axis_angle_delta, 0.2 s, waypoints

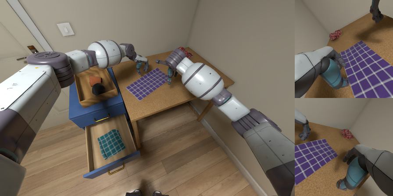R 783 -144 947, 0 0 -100, 92 -40 0, 74, tips 21 11 153, 30 106 154, 6 105 154. L 928 83 890, 0 0 -100, -72 70 0, 44, tips 21 -26 153, 30 -90 155, 6 -90 154. Base. Head 3 52. Camera 157 4 1492, 62 3 -78, 5 -100 0

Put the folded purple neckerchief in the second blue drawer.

right position: -0.6 1.1 -1.1; rotation: 0.08 0.13 -0.99 0.5; gripper: 7.5; thumb: 0.0 0.0 0.0; index: 0.0 -0.1 0.0; middle: 0.0 0.0 0.0
left position: 0.2 -0.3 -3.1; rotation: 0.17 -0.18 0.97 1.4; gripper: 4.3; thumb: 0.0 0.0 0.0; index: 0.0 0.0 0.0; middle: 0.0 0.1 0.0
base: 0.0 0.0 0.0
head: -0.1 -0.1
